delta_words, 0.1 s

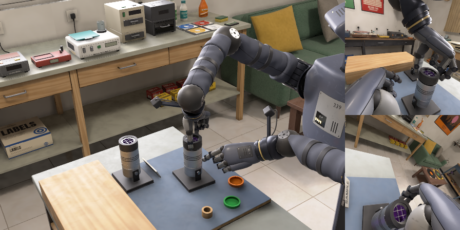R 33 644 1055, 1 100 1, 17 -1 99, 60, tips 14 8 125, 24 83 126, 6 83 125, -10 43 56, -22 42 51. L 114 668 977, -38 68 62, 92 19 35, 58, tips 15 3 124, 15 -97 126, 6 -44 74, -10 -41 66, -21 -39 60. Camera 814, -2 47 88, 100 5 0

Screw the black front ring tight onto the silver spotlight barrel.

R up 1 ccw 17 open 10t500496500i500506500m500506500r500496504l501497503 L right 0 open 1t500501500i500500500m500500500l500500500
